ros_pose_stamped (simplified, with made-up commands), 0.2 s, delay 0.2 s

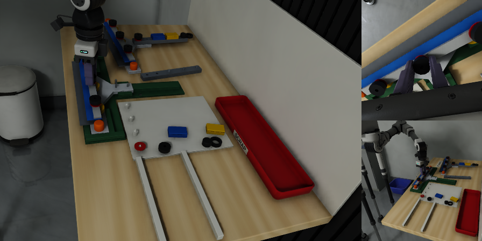R 554 146 51, 0 0 -100, 30 96 -1, 27. Base. Camera 512 -601 536, 31 71 -64, 95 -29 15
pose: {position: {x: 0.5540, y: 0.1458, z: 0.0514}, orientation: {x: -0.150, y: -0.989, z: 0.002, w: 0.002}}
gripper: {position: 0.0268}
base: {forward: 0.0000, left: 0.0000, turn_left: 0.000}

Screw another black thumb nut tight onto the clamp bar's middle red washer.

pose: {position: {x: 0.5539, y: 0.1459, z: 0.0514}, orientation: {x: -0.013, y: -1.000, z: 0.008, w: -0.001}}
gripper: {position: 0.0388}
base: {forward: -0.0002, left: 0.0001, turn_left: 0.000}
